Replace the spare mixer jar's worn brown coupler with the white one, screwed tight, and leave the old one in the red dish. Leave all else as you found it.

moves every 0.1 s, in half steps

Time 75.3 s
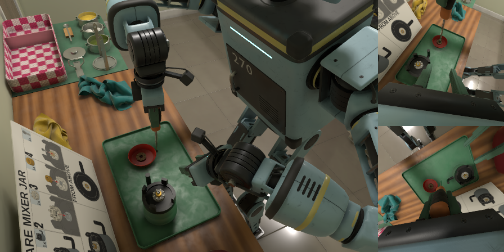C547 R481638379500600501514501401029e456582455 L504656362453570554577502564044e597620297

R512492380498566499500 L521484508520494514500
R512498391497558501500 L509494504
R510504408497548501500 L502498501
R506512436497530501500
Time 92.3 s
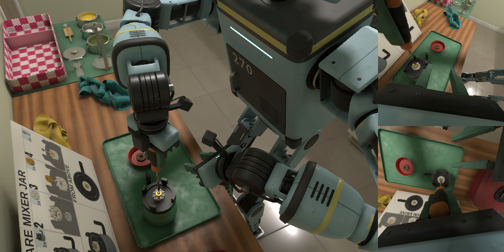C547 R483643354500600500576500435029e471591429 L506654363450565557576501565044e604619297

R500512500
R500520500500508500500e499500502
R500516500500548500500
R500506500500592500500
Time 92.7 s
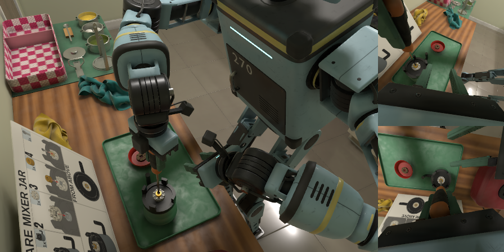C547 R483645354500600500565500424029e471591429 L506654363450565557576501565044e604619297

R500504500500612500500
R500504500500616500500
R499504502500616500500
R499504502500618500500
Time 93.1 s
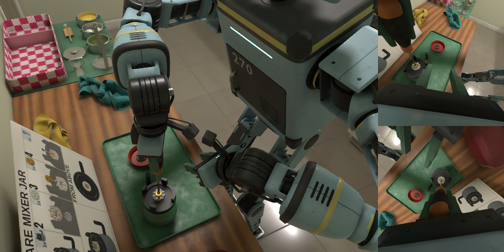C547 R483645354500600500486500401029e471590429 L506654363450565557576501565044e604619297

R499504502500618500500
R500504500500616500500
R500504500500616500500
R500504500502616501500e506484501
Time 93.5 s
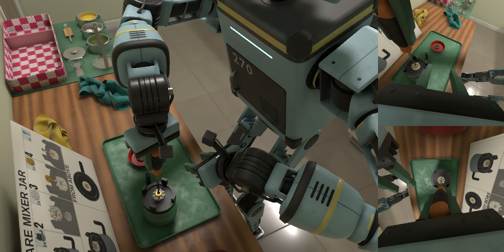C547 R483645354501600500421500439029e471588430 L506654363450565557576501565044e604619297

R499504502502618501500
R499504502502618501500
R499504502500616500500
R499504502502616501500
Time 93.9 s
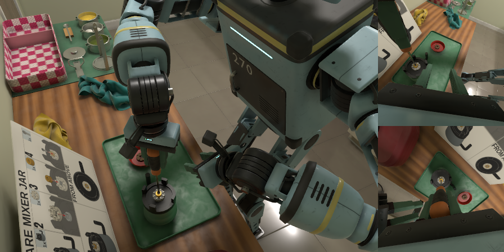C547 R483645354501600499405501532029e472585430 L506654363450565557576501565044e604619297

R500504500502618501500
R500504500502616501500
R499504502500616500500e508482497
R499504502500618500500
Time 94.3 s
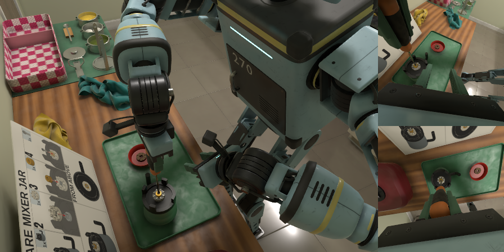C547 R483645354500600500455500589029e474581430 L506654363450565557576501565044e604619297

R499504502500616500500
R500504500502616501500
R500504500502616501500
R500502500500608500500e513480495
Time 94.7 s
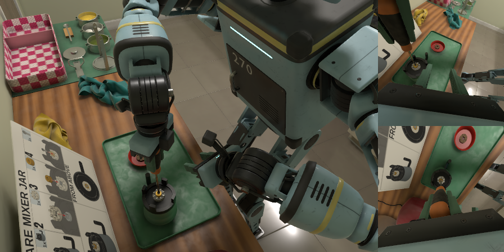C547 R483646354500600500550500586029e476578429 L506654363450565557576501565044e604619297

R499494502500566500500
R500486500500514500500
R500484500502456501500
R498490499500408500500
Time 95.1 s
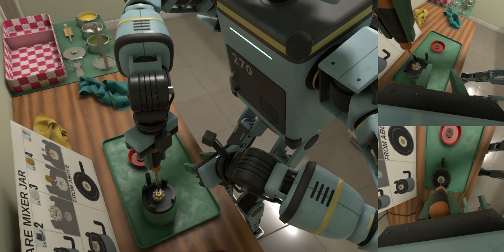C547 R483643354500600500562500578029e477576429 L506654363450565557576501565044e604620297

R498498499500388500500
R498500499500386500500
R500500500502384501500
R500500500500384500500
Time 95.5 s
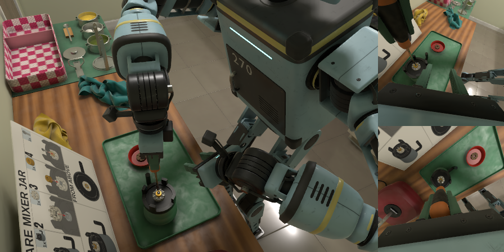C547 R483643354500600500481500598029e474580429 L506654363450565557576501565044e604620297

R501500498500384500500
R500500500500384500500
R500500500500386500500
R500500500500386500500e497508501
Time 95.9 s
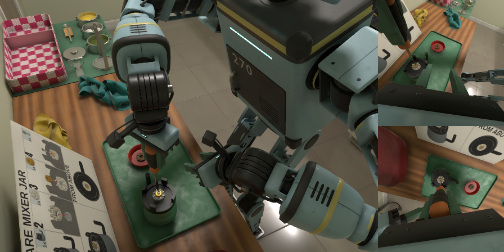C547 R483643353500600500412500548029e473584430 L506654363450565557576501565044e604620297

R502500501500384500500
R503500499500384500500
R500502500500384500500
R500500500500384500500
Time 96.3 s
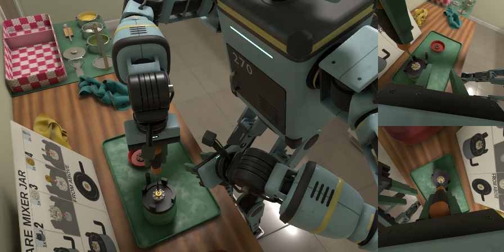C547 R483643353500600500407500463029e472586430 L506654363450565557576501565044e604619297

R502500501502384501500
R502500501502384501500
R500500500500384500500
R500500500500384500500
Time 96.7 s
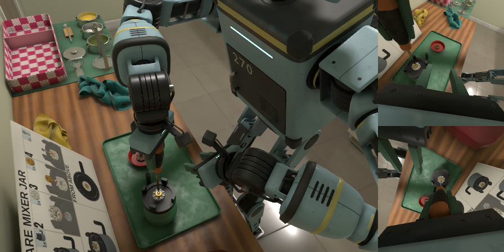C547 R483643354500600500459500409029e471589430 L506654363450565557576501565044e604619297

R500498500500384500500
R500500500502386501500
R500500500502386501500
R500500500500392500500
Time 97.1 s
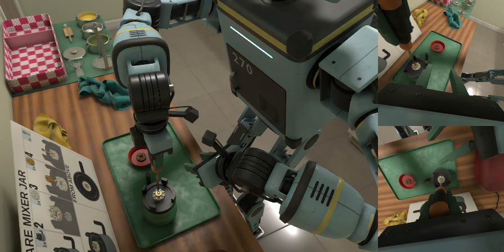C547 R483643354500600500543500410029e471591429 L506654363450565557576501565044e604619297

R499500502500432500500
R500500500500476500500
hold
hold
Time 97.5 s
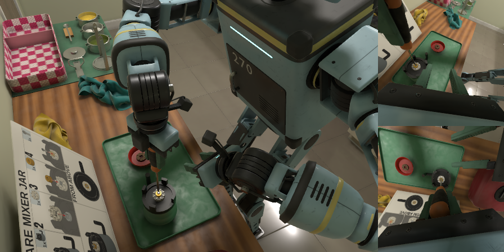C547 R483643354500600500576500435029e471592429 L506654363450565557576501565044e604619297

R502504501
R502508501
R500512500
R500514500501506498500
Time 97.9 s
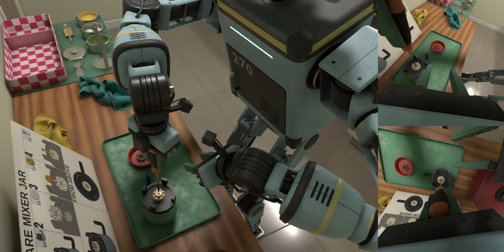C547 R483645354500600500576500435029e471592429 L506654363450565557576501565044e604619297

R500510500500548500500
R502504501500592500500e500492500
R500504500500612500500
R500504500500616500500
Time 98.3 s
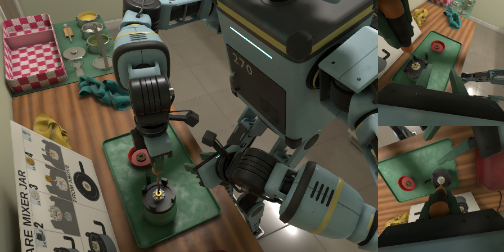C547 R483646354500600500539500408029e471591429 L506655363450565557576501565044e604620297

R500504500500618500500
R499504502500616500500e502488501
R499504502500616500500
R499504502500616500500
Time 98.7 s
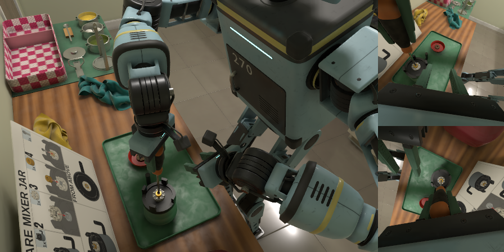C547 R483646354500600500455500411029e471589430 L506654363450565557576501565044e604620297

R499504502500618500500
R500504500500618500500
R500504500502616501500
R500504500502616501500e509486495
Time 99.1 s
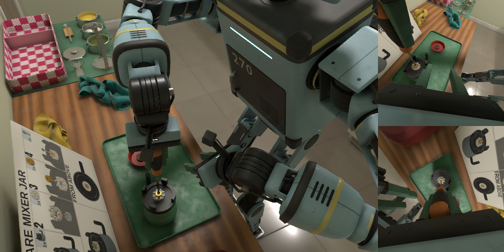C547 R483646354500600500401500489029e472587430 L506654363450565557576501565044e604620297

R499504502500618500500
R499504502500618500500
R499504502501616498500
R499504502501616498500
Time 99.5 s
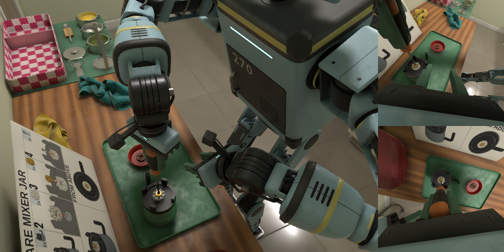C547 R483646354500600499428501569029e472584430 L506654363450565557576501565044e604619297

R502504501502618501500e511482496
R502504501502618501500
R500504500500616500500
R499504502501616498500
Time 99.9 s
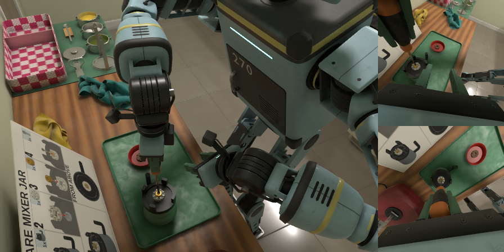C547 R483646354500600500508500600029e474581429 L506654363450565557576501565044e604620297

R500504500501616498500
R502502501500608500500
R502494501500568500500
R500486500500516500500
